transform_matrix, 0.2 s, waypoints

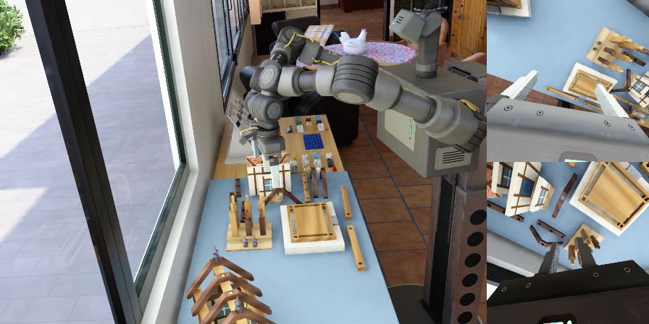R 570 -186 262, -1 0 -100, -56 83 1, 34. L 595 130 341, 0 0 -100, 0 -100 0, 110. Base. Camera 822 1368 978, -11 -90 -42, -98 16 -10
right matrix: -0.830 -0.558 -0.007 0.570 -0.558 0.830 0.003 -0.186 0.004 0.006 -1.000 0.262; gripper: 0.034
left matrix: 1.000 0.000 0.001 0.595 0.000 -1.000 0.000 0.130 0.001 0.000 -1.000 0.341; gripper: 0.110
base: 0.000 0.000 0.000

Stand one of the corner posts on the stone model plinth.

right matrix: -0.720 -0.694 0.002 0.576 -0.694 0.720 0.002 -0.166 -0.003 0.001 -1.000 0.242
